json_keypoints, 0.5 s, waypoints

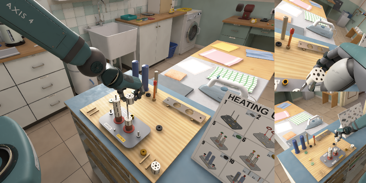R 498 -38 220, 10 22 -97, 90 -44 0, 26, tips 15 26 124, 24 66 125, 7 67 125. Base. Camera 204 -392 592, 55 58 -60, 72 -69 -2
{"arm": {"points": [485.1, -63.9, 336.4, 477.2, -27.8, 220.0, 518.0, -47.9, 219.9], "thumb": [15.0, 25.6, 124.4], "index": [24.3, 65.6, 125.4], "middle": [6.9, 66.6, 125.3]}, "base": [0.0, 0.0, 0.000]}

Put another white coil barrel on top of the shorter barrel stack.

{"arm": {"points": [481.0, -50.9, 327.2, 478.9, -18.1, 210.8, 506.9, -31.1, 210.7], "thumb": [16.1, 38.4, 121.4], "index": [23.1, 58.3, 123.6], "middle": [6.6, 60.2, 123.3]}}
